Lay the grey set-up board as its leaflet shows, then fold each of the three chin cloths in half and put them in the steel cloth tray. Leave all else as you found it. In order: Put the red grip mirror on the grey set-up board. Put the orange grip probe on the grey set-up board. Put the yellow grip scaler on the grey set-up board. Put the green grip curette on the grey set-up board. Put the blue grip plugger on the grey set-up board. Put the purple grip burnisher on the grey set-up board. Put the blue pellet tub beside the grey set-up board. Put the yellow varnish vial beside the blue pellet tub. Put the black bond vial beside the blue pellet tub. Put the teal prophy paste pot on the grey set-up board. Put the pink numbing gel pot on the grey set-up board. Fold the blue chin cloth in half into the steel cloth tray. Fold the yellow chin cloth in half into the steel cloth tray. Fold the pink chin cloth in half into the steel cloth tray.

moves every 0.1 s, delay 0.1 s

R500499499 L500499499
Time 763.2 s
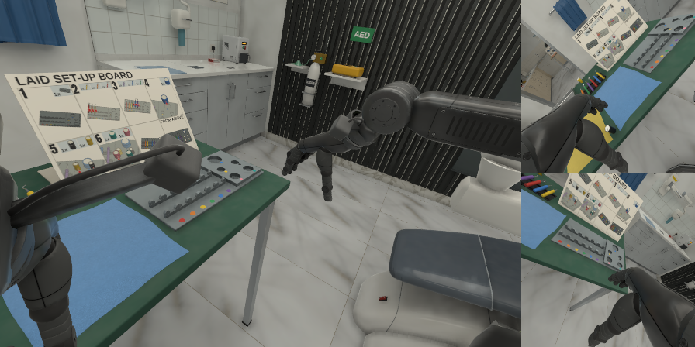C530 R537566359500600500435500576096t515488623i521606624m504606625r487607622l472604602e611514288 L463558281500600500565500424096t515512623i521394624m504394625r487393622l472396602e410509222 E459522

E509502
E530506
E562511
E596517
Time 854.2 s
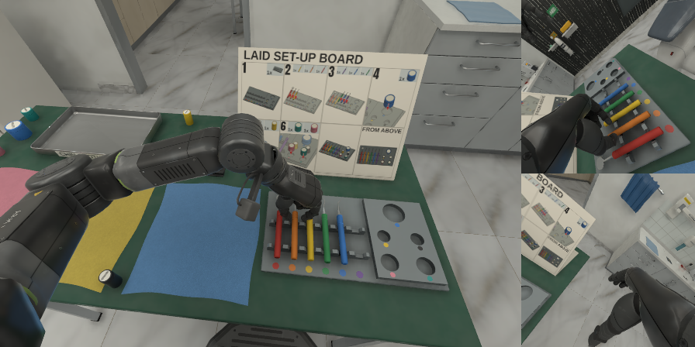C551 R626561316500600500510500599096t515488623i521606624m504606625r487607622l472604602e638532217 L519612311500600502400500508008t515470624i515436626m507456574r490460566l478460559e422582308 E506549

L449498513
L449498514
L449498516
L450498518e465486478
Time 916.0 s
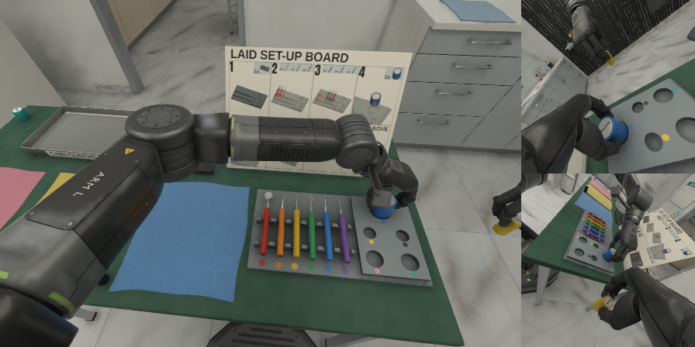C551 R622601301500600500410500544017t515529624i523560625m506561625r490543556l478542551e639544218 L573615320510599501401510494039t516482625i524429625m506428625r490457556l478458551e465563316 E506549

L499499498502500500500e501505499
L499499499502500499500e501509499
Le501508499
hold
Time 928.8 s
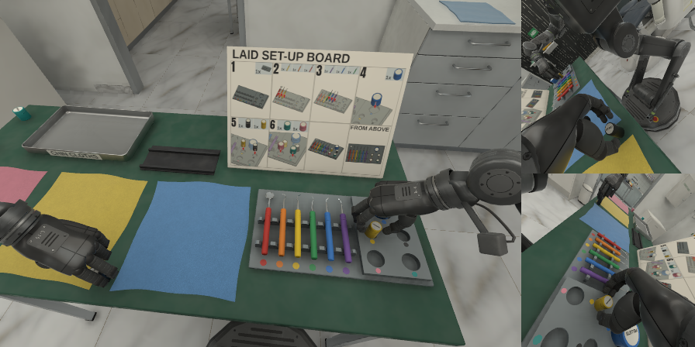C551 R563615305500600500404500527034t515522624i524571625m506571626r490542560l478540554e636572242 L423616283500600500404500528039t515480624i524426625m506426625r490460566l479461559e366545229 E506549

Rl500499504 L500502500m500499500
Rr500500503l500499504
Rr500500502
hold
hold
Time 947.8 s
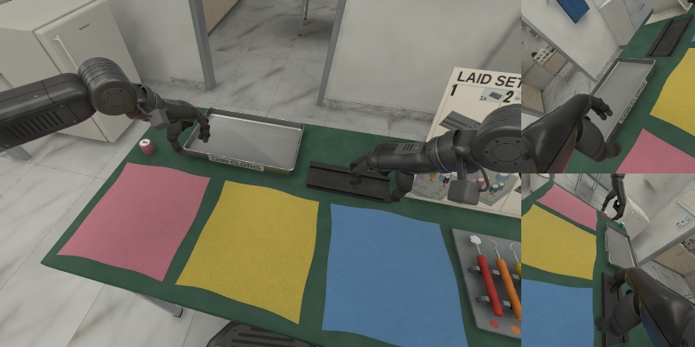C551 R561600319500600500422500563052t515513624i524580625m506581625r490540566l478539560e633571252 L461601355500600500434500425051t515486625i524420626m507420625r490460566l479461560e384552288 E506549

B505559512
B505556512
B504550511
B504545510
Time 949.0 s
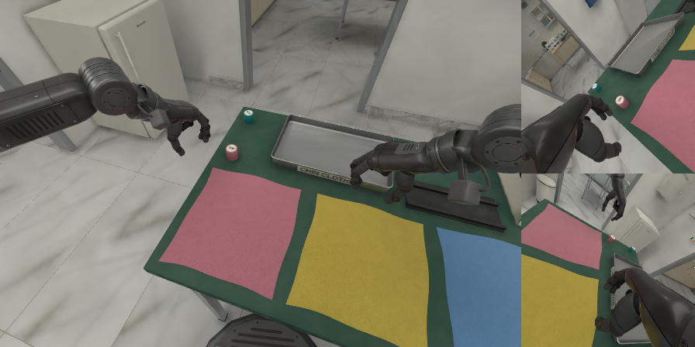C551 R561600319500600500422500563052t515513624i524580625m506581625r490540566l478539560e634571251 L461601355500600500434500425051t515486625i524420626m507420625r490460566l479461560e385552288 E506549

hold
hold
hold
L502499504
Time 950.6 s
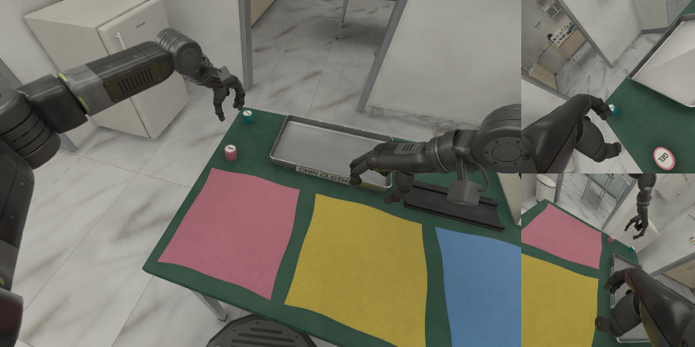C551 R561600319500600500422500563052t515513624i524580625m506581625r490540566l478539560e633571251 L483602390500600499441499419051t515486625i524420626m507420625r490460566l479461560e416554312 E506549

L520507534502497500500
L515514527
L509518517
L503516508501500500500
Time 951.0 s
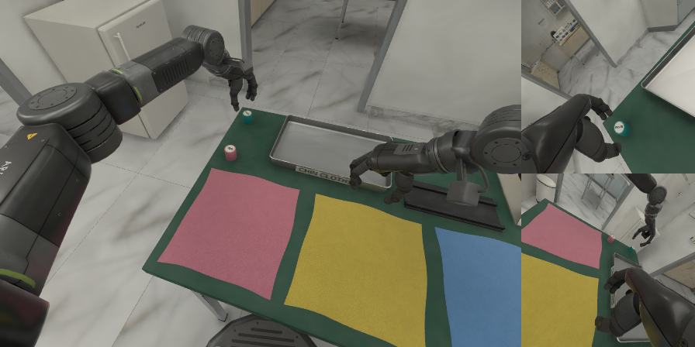C551 R561601319500600500422500563052t515513624i524580625m506581625r490540566l478539560e633571251 L491606404500600499444500417051t515486625i524420626m507420625r490460566l479461560e437556318 E506549

L500511502
L498505500
hold
hold
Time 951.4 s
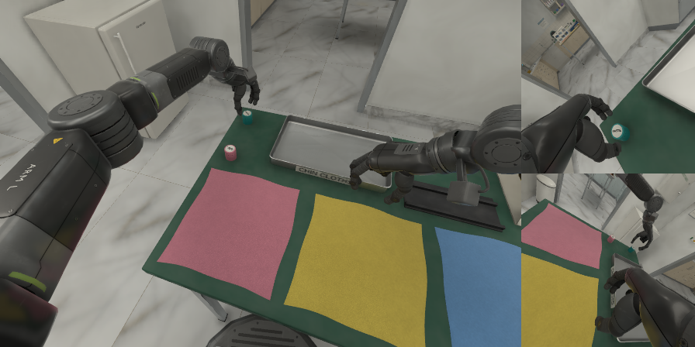C551 R561600319500600500422500563052t515513624i524580625m506581625r490540566l478539560e633571251 L492612406500600500444500417051t515486625i524420626m507420625r490460566l479461560e442559318 E506549

hold
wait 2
L498498498
L497498498
hold
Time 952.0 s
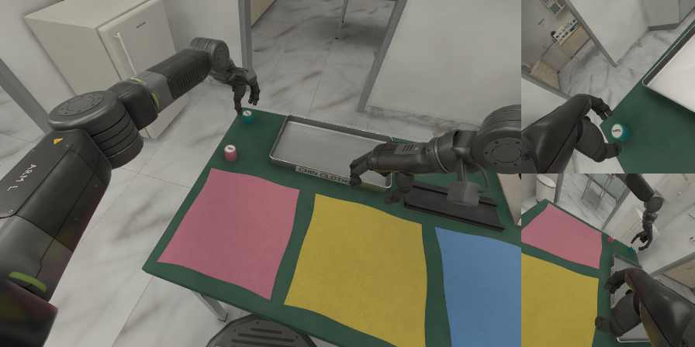C551 R561600319500600500422500563052t515513624i524580625m506581625r490540566l478539560e633571251 L492612406500600500444500417051t515486625i524420626m507420625r490460566l479461560e441559318 E506549

hold
hold
L499501499
L499502499
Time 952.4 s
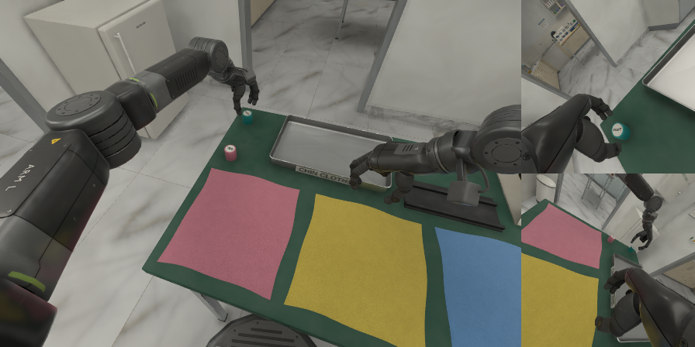C551 R561600319500600500422500563052t515513624i524580625m506581625r490540566l478539560e633571251 L491612406500600500444500417051t515486625i524420626m507420625r490460566l479461560e441559318 E506549

L500506499
L500508499
L500510498
L499509498
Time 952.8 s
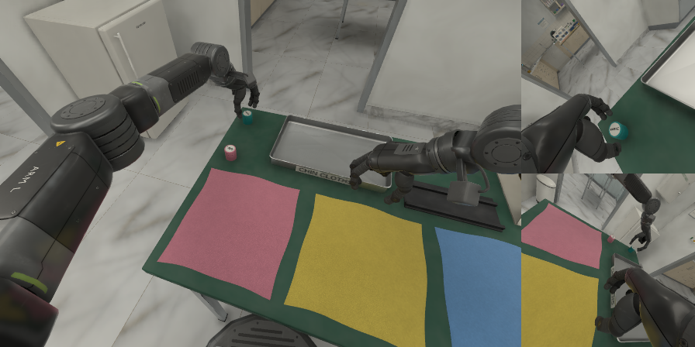C551 R561600319500600500422500563052t515513624i524580625m506581625r490540566l478539560e633571251 L492615406500600500444500417051t515486625i524420626m507420625r490460566l479461560e442560318 E506549

L500508499
L500507499
L500505499
L499503499
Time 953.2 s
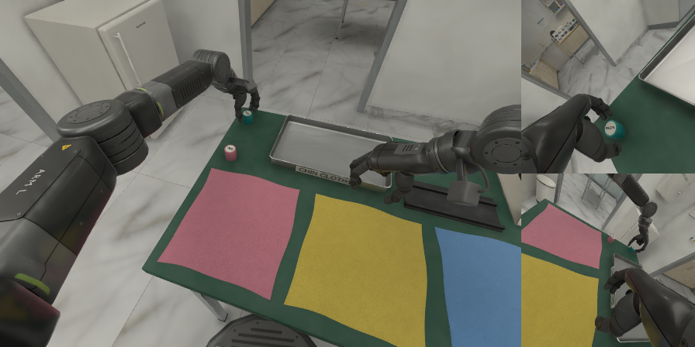C551 R561600319500600500422500563052t515513624i524580625m506581625r490540566l478539560e633571251 L492618406500600500444500417051t515486625i524420626m507420625r490460566l479461560e443562318 E506549

L499500499500500500500
hold
hold
Lt500492500i500506500m500505500
hold
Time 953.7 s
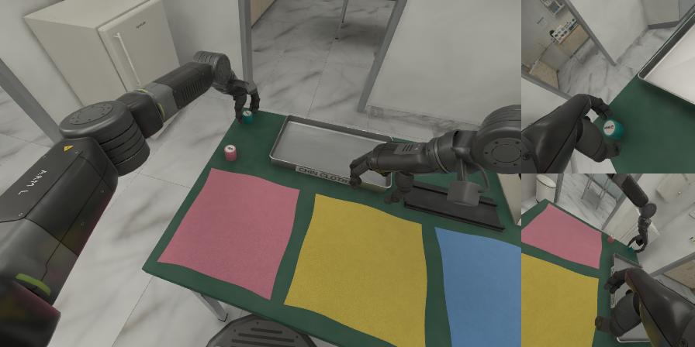C551 R561600319500600500422500563052t515513624i524580625m506581625r490540566l478539560e633571251 L492619406500600500444500417051t515486625i524420626m507420625r490460566l479461560e443563317 E506549

Lt500493500i500506500m500505500
Lt500495500i500507500m500505500
Lt500495500i500507500m500505500
Lt500495499i500507499m500505500
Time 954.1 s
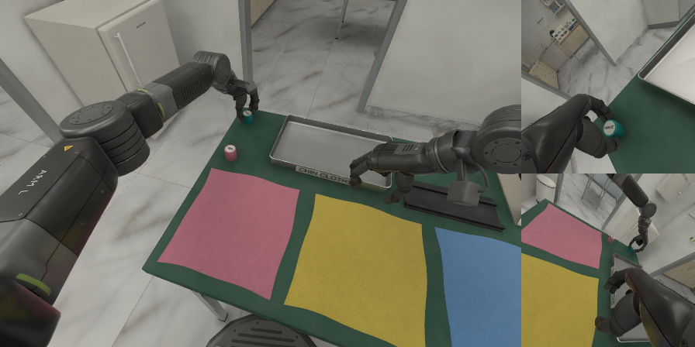C551 R561600319500600500422500563052t515513624i524580625m506581625r490540566l478539560e633571251 L492619406500600500444500417033t515477625i524429626m507427625r490460566l479461560e443563317 E506549

Lt500494499i500507499m500505500
Lt500500499i499502500m500505500
Lm500505500
Lt501499500i499502500m499500500
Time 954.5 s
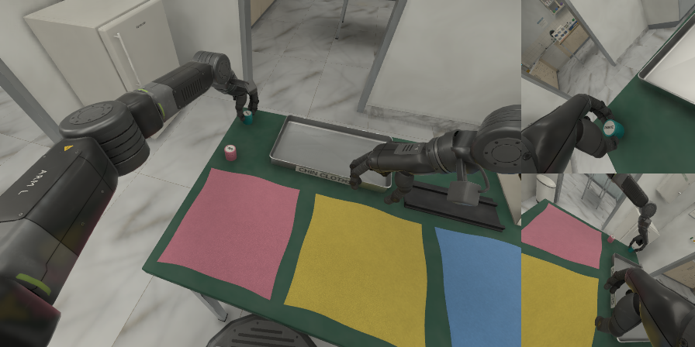C551 R561600319500600500422500563052t515513624i524580625m506581625r490540566l478539560e633571251 L492619406500600500444500417028t514476624i524433626m507433625r490460566l479461560e443563317 E506549

Lt501492499i500505499m500501499r500500499l500499499
Lt501486497i500507498m500503498r500500497l501500497
Lt501484496i499508497m500506497l501500497
Lr500500497l501500497
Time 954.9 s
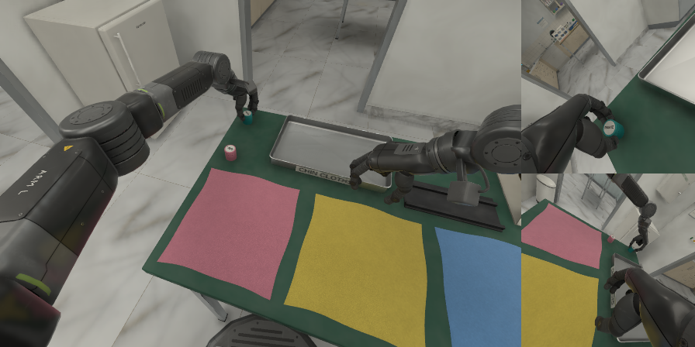C551 R561600319500600500422500563052t515513624i524580625m506581625r490540566l478539560e633571251 L492619406500600500444500417025t515474624i524433626m506434625r490460564l479461558e443563317 E506549

Li498509498r500500497l501500497
Lm500506499r500500497
Lr500500497l500500498
hold
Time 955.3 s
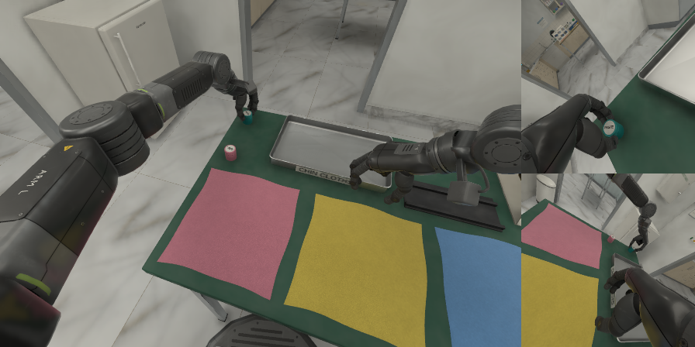C551 R561600319500600500422500563052t515513624i524580625m506581625r490540566l478539560e633571251 L492619406500600500444500417025t514474624i524433626m506435625r490460560l480461555e443563317 E506549

Lr500499497l500499498
L499496499
L499492498
L498483498r499499499l500499499
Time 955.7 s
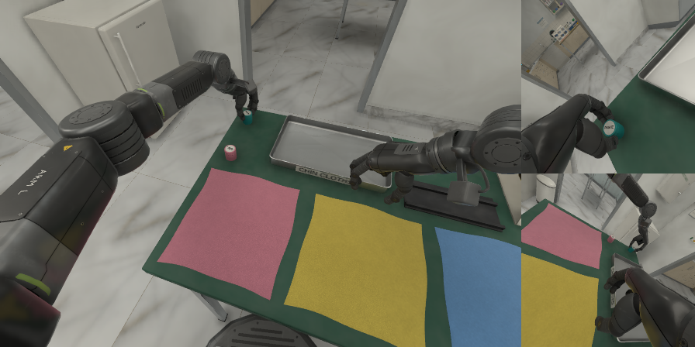C551 R561600319500600500422500563052t515513624i524580625m506581625r490540566l478539560e633571251 L492618406500600500444500417025t514474624i524434626m507435625r491459558l479460552e443563317 E506549

L497474498
L491471498500501500500e489485501
L482476497500503500500r500499499l500499499e483486500
L473483495500504500500
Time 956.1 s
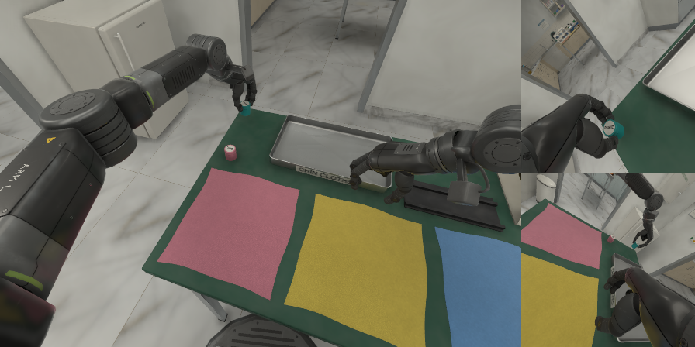C551 R561600319500600500422500563052t515513624i524580625m506581625r490540566l478539560e633571251 L490609406500600500443500418025t514474624i524434626m507435625r490459557l479459552e439558318 E506549

L467488494500505500500
L463490494500505500500
L463491493499506500500
L464491494500506500500
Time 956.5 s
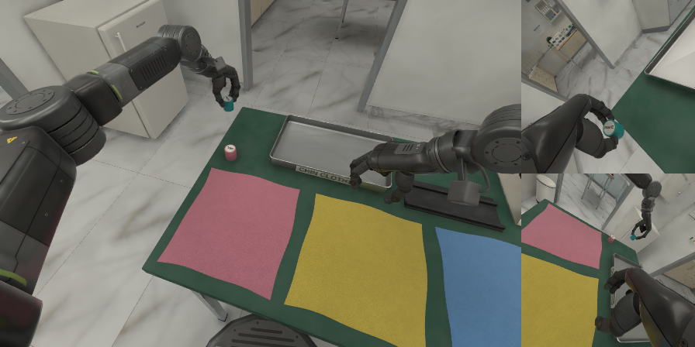C551 R561600319500600500422500563052t515513624i524580625m506581625r490540566l478539560e633571251 L476604404500600500438500422025t514474624i524434626m507435625r490458556l478458551e428556316 E506549

L464491493500505500500
R497499501 L464492492500505500500
R493499503 L466493489499506499500
R484500508 L467495484499506500500e474498489
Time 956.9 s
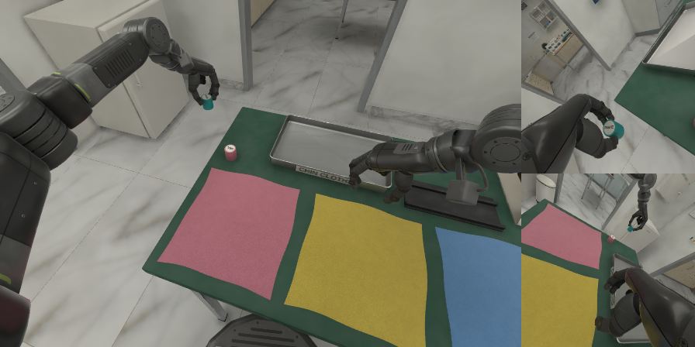C551 R560600319500600500422500563052t515513624i524580625m506581625r490540566l478539560e633572252 L461601401500600501431500427025t514474624i524434626m507435625r490458556l478458551e418556313 E506549

R474500514 L469497480500506500500
R466500519 L470498477500507500500
R464500520 L471499476499507500500
R463500520 L470498476500507500500
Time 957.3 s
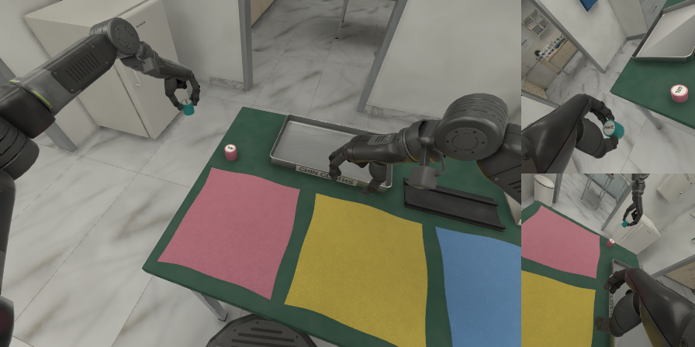C551 R549601326500600500422500563052t515513624i524580625m506581625r490540566l478539560e627576262 L449600393500600500425500434025t514474624i524434626m507435625r490458556l478458551e406556307 E506549

R463500520 L470499475500507500500
R463500520 L471499475500507500500
R464500520 L472499476499507500500
R464500521 L474499478499506500500
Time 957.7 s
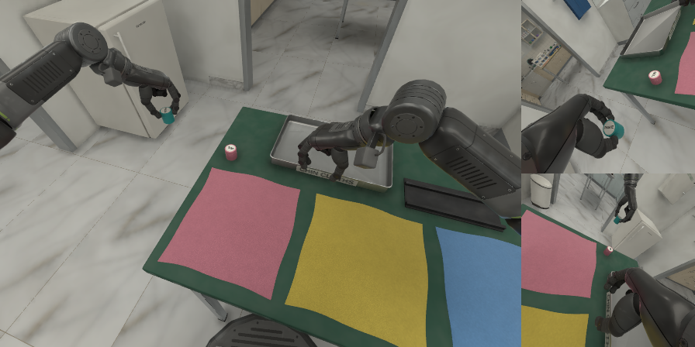C551 R534601334500600500422500563052t515513624i524580625m506581625r490540566l478539560e615580277 L437600383499600501419500442025t514474624i524434626m507435625r490458556l478458551e395557299 E506549

R464500521 L478498481499505500500
R464500521 L483498485500504500500
R465500520 L489498489500503500500e492496492
R465500520 L494498494
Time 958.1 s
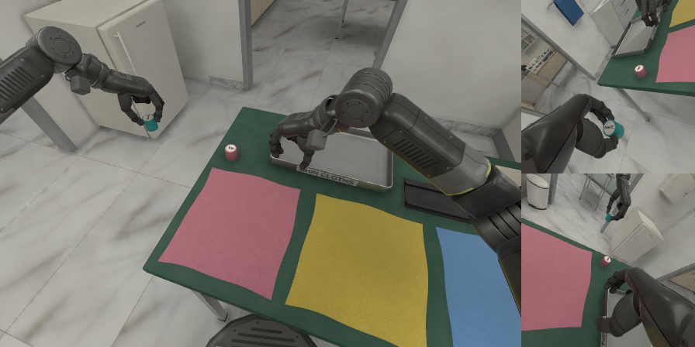C551 R519602344500600500422500563052t515513624i524580625m506581625r490540566l478539560e601580288 L428600376500600500415500448025t514474624i524434626m507435625r490458556l478458551e388558292 E506549

R464500520 L499498497
R465500520
R464500521
R465500520
